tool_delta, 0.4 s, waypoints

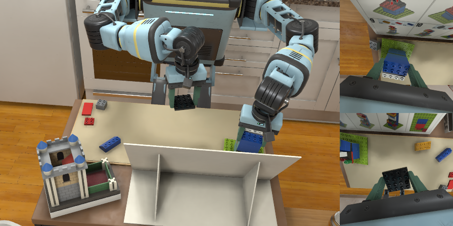R 82 783 961, 0 100 0, -98 0 -22, 63. L 285 837 864, -5 98 19, -98 -8 20, 63. Base. Camera 956, 3 65 76, 100 -5 0

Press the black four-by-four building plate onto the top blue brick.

R515482523499501509490 L500499504501499500482 B500500500
